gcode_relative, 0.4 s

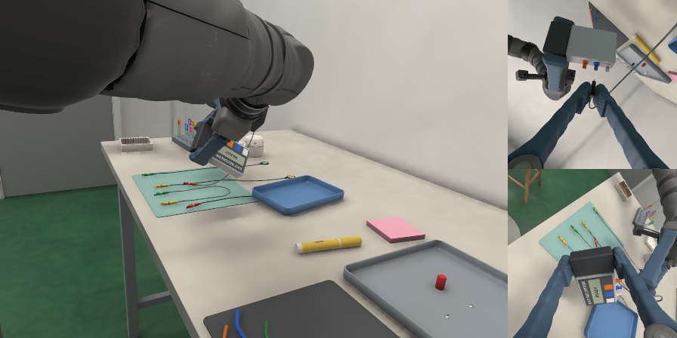R 456 39 158, -29 77 -58, 33 64 69, 58. L 533 106 179, 9 -99 -14, 84 16 -52, 4. Camera 411 -622 320, 19 93 -31, 98 -19 5

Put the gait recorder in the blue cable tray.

T1 G91 G1 X0.0 Y0.0 Z0.0 A0.0 B0.0 C0.0 S48.9
T2 G91 G1 X-3.3 Y-7.1 Z-7.4 A-0.6 B-0.4 C0.0 S0.0
